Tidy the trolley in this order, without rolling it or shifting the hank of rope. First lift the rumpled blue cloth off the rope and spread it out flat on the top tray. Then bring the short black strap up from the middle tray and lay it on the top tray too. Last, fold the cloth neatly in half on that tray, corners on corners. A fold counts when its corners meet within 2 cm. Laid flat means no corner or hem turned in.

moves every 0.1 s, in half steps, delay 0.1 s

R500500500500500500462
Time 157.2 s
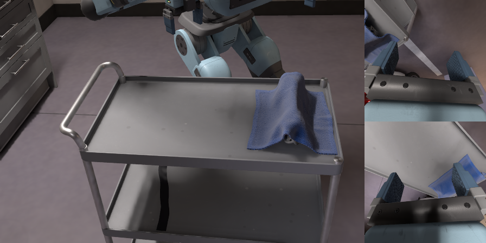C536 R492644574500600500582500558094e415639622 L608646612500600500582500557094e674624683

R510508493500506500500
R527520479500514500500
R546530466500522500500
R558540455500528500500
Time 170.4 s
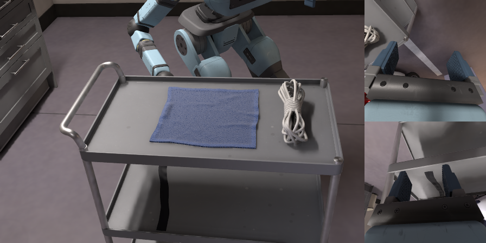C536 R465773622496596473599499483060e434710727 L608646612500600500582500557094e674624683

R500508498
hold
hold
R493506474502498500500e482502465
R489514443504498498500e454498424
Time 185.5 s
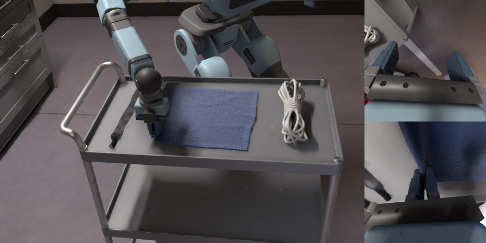C536 R466704522500600501598500481008e429623608 L608646612500600500582500557094e674624683

R555428489
R565438485
R575452484
R581464482
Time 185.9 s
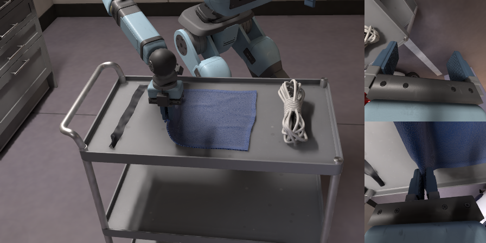C536 R479689519500600500598500481008e434616605 L608646612500600500582500557094e674624683

R585476482
R587488482e558482467
R589504480e564490465
R587518480e568496465
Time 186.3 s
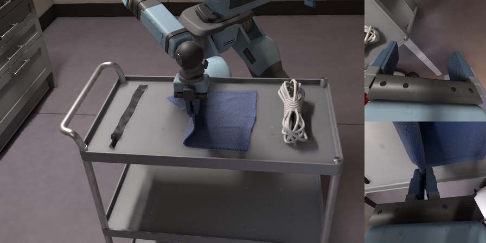C536 R499685516499600501598501481008e447609598 L608646612500600500582500557094e674624683

R585528482e576492466
R581536482e582492468
R571540486498500500500e572504472
R557544489
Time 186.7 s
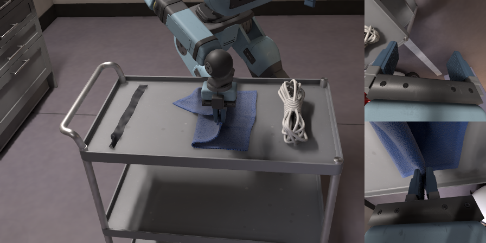C536 R517692512499600501598501481008e465608591 L608646612500600500582500557094e674624683

R536534492
R514516497
R502502500
hold
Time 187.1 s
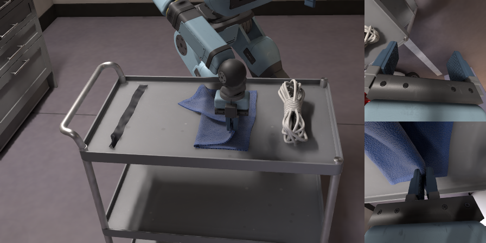C536 R524697511500600500598500481008e473611588 L608646612500600500582500557094e674624683

hold
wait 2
R498500500
hold
R498500498
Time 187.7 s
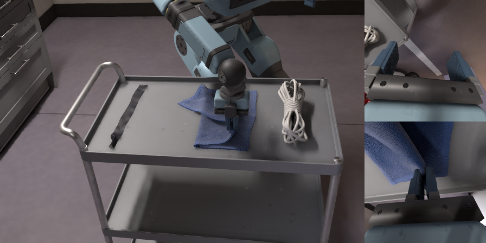C536 R524697511500600500598500481008e473611588 L608646612500600500582500557094e674624683

hold
R500500500
hold
R502502498
R507516486e528502491
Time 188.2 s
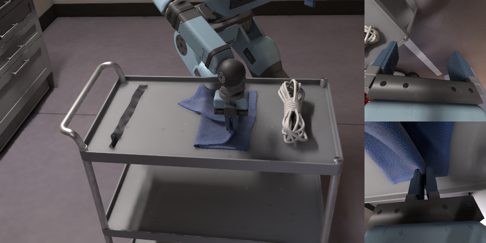C536 R524697511500600500598500481008e473611588 L608646612500600500582500557094e674624683

R509532474e567494485
R509538478e579486488
R504532490e570482494
R500518496e542488498
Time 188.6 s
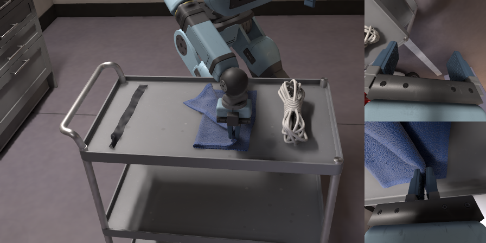C536 R525703507500600501598500481008e485610586 L608646612500600500582500557094e674624683

Re514498499
hold
hold
hold
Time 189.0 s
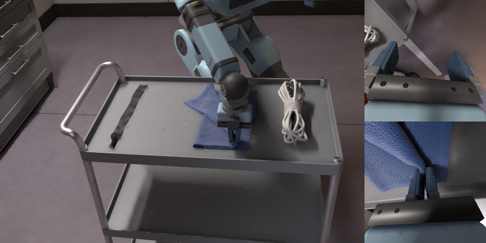C536 R525706507500600500598500481008e490608585 L608646612500600500582500557094e674624683

hold
R500500502
R502500502
hold
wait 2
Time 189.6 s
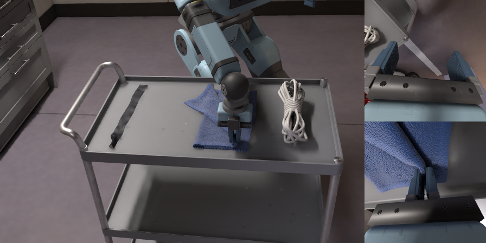C536 R526706507500600500598500481008e490608585 L608646612500600500582500557094e674624683

R500500500500500500540
R500500500500500500540
R500500500500500500540
R500500500500500500538
hold
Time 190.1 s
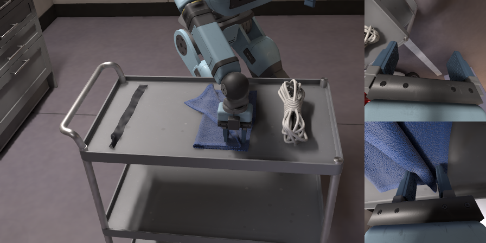C536 R526706507500600500598500481048e490608586 L608646612500600500582500557094e674624683

hold
hold
hold
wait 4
R500484500
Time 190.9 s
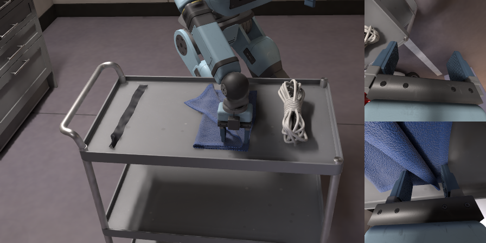C536 R526706507500600500598500481056e490608586 L608646612500600500582500557094e674624683

R500458500e476484509
R491438516500498500500
R476432539500494500500
R465442562500490500500
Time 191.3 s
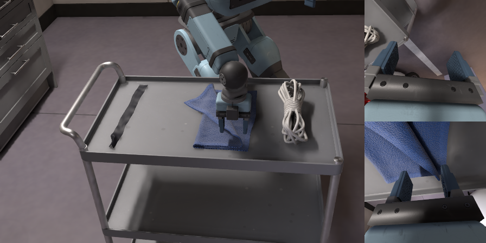C536 R524696510499600500598501482056e485604587 L608646612500600500582500557094e674624683

R456462580500484500500
R449480590502482500500
R447490591502482500500
R447494591502480500500
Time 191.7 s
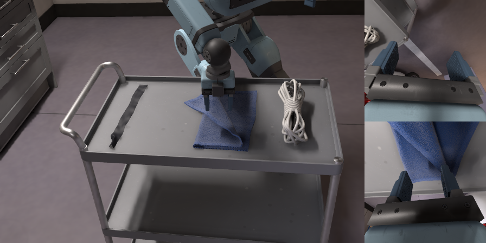C536 R514688527499600500600500494056e468590597 L608646612500600500582500557094e674624683

R447498591502482500500e423474554
R447502591502482500500e429478555
R447508591500480500500e431484557
R447516589500482500500e437490555
